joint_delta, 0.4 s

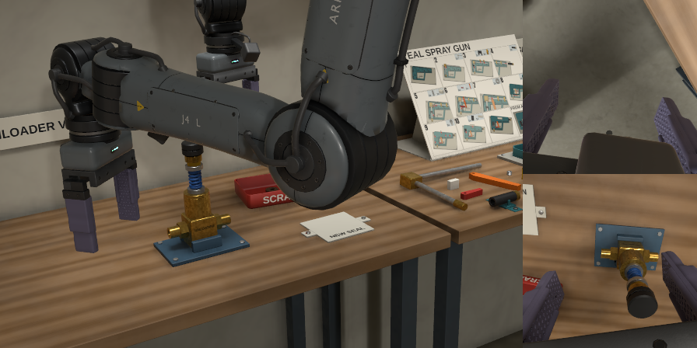R joints 62 54 -84 102 -76 -20 162, 423 -296 1114, 1 0 -100, 46 89 0, 94. L joints 6 -3 -20 95 -4 -102 24, 440 90 1071, 0 0 -100, 0 -100 0, 94. Torso joints 729. Base. Camera -50 794 1421, 34 -88 -33, -94 -34 -5

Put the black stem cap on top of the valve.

R506523481553504496533500 L500500499499500501501500
